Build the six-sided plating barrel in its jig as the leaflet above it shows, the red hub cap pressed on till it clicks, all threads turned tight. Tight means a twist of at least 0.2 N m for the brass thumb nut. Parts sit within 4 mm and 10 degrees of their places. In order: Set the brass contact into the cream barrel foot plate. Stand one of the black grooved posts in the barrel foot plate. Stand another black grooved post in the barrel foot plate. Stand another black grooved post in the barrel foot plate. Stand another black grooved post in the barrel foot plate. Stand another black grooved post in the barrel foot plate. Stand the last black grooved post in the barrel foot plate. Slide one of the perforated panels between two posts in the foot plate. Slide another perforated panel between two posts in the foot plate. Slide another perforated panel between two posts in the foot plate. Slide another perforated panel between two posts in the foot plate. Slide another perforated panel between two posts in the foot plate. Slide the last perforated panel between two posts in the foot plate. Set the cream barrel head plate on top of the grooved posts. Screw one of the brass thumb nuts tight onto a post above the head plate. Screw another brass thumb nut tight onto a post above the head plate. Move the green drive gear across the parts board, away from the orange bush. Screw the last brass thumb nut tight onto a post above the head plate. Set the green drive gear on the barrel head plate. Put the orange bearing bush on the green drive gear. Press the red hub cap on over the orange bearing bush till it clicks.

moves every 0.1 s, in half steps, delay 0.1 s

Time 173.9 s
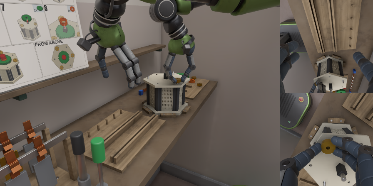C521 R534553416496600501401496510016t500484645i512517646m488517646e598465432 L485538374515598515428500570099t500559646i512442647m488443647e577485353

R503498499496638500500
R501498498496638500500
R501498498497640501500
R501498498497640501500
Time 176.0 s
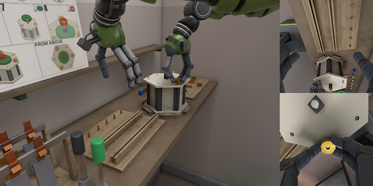C521 R533553416503600501594497534016t500484646i512517646m488517647e632483438 L485538374515598515428500570099t500559646i512442647m488443647e576485353

R503496499500422500500t500497500i500503500m500503500
R503496499500396500500t500496500i500504500m500504500
R502496497500374500500t500494499i500504500m500505500
R504498498499364502500i500502500m500502500
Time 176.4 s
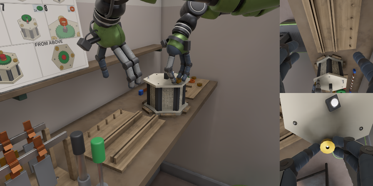C521 R533552416503600502573496569023t500480646i512520646m488521647e629482439 L485538374515598515428500570099t500559646i512442647m488443647e577485353

R504498498497358501500t500498500i500501500
R506498499497358501500
R504496500498356499500
R506496501500356500500
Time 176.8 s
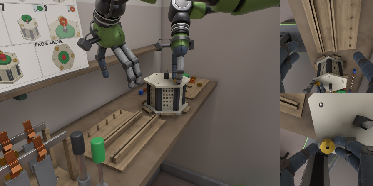C521 R534552416499600503488497599029t500476646i512522646m488523647e615476439 L485538374515598515428500570099t500559646i512442647m488443647e577485353

R506496501500356500500
R508498503501356498500
R507498504501358498500
R505498503501358498500
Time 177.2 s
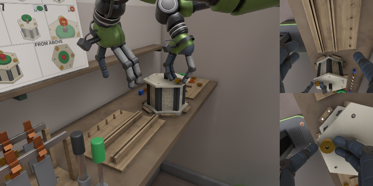C521 R534552416497600502423496563029t500476646i512522646m488523647e605470436 L485538374515598515428500570099t500559646i512442647m488443647e577485353

R504498505501358498500
R503496502501356498500
R502498504501356498500
R502496504501356498500
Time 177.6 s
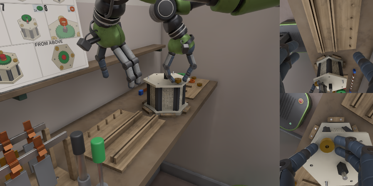C521 R534552417497600499402496483029t500476646i512522646m488523647e598465431 L485538374515598515428500570099t500559646i512442647m488443647e577485353

R502498504501358498500
R502498504502358501500
R501498503502356501500
R501498503502356501500
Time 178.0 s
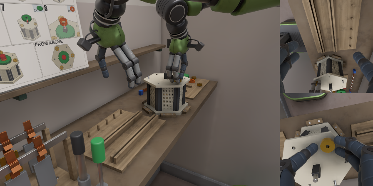C521 R534552417499600497449497414029t500476646i512522646m488523647e605469427 L485538374515598515428500570099t500559646i512442647m488443647e577485353

R499498502502356501500
R500498500502358501500
R500498500502358501500
R501498498501358503500
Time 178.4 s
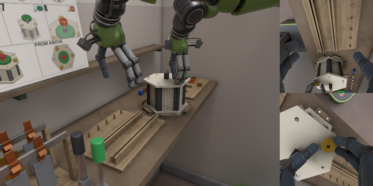C521 R533552417502600497532497405029t500476646i512522646m488523647e618477430 L485538374515598515428500570099t500559646i512442647m488443647e577485353

R501500498499360502500
R502500497499364502500
R501500498499378502500
R503500499500398504500
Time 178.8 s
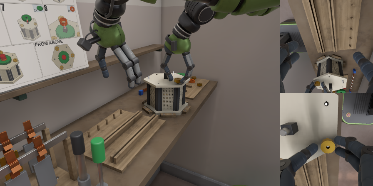C521 R533552417504600499592496461029t500476646i512522646m488523647e629482435 L485538374515598515428500570099t500559646i512442647m488443647e577485353

R502498501500428504500
hold
R502498501499484502500
hold
